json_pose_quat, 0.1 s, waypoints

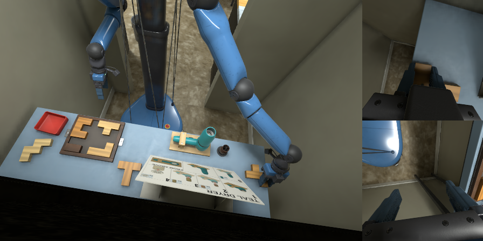R 201 -222 25, 34 -2 -94, 93 16 33, 94. L 575 662 23, 39 1 -92, 2 -100 0, 33. Base. Camera 723 173 834, -46 6 -89, -11 99 12
{"right": {"position": [0.201, -0.222, 0.025], "rotation": [0.136, 0.640, 0.749, 0.105], "gripper": 0.094}, "left": {"position": [0.575, 0.662, 0.023], "rotation": [0.003, -0.980, -0.008, -0.199], "gripper": 0.033}, "base": [0.000, 0.000, 0.000]}

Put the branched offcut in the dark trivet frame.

{"right": {"rotation": [0.135, 0.641, 0.748, 0.106]}, "left": {"position": [0.571, 0.650, 0.089], "rotation": [0.002, -0.980, -0.003, -0.199], "gripper": 0.000}, "base": [-0.001, -0.001, 0.000]}
